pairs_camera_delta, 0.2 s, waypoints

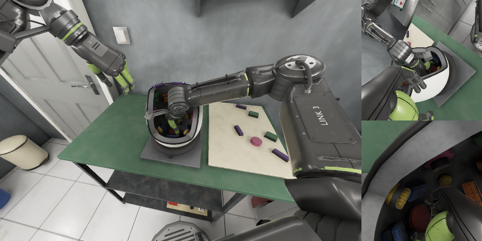R -26 54 567, 19 82 55, -41 -44 80, 29, tips 15 19 123, 15 83 123, 6 45 63, -10 43 56, -21 42 51. L -200 -108 382, -12 40 91, -95 -32 1, 43, tips 15 -18 124, 24 -76 125, 6 -76 125, -10 -40 66, -21 -39 59. Base. Camera 502, 0 -74 -68

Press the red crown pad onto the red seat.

R: position x=+0 y=+0 z=+0 rotation rx=-0.5 ry=+0.0 rz=+0.0 grip=-16 thumb thumb_x=+5 thumb_y=+45 thumb_z=-19 index index_x=+9 index_y=-59 index_z=-26 middle middle_x=+0 middle_y=+0 middle_z=+0 ring ring_x=+0 ring_y=+0 ring_z=+0 little little_x=+0 little_y=+0 little_z=+0 | L: position x=+0 y=+0 z=+2 rotation rx=-0.1 ry=-0.1 rz=+0.1 grip=+1 thumb thumb_x=+0 thumb_y=-1 thumb_z=+0 index index_x=-1 index_y=+1 index_z=+0 middle middle_x=+0 middle_y=+0 middle_z=+0 ring ring_x=+0 ring_y=+0 ring_z=-1 little little_x=+0 little_y=+0 little_z=-1 | base forward=+0 left=+0 turn_left=+0.0
